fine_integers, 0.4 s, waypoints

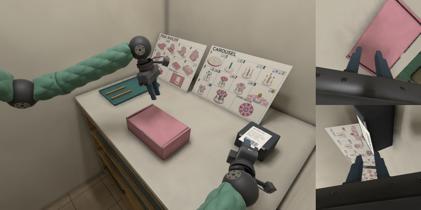R 920 -224 97, 89 40 -22, -24 0 -97, 26. L 802 150 177, 13 -24 -96, -88 -48 0, 30. Base. Camera 429 -380 589, 48 66 -58, 80 -60 -3
92028,-22373,9656,-15083,10773,-7461,2574,80237,15037,17658,25647,-15168,3619,2976,0,0,0

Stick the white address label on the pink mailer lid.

95914,-22450,7670,-14902,10560,-7660,2573,80207,15025,17688,25641,-15164,3623,2976,-7,-1,-4
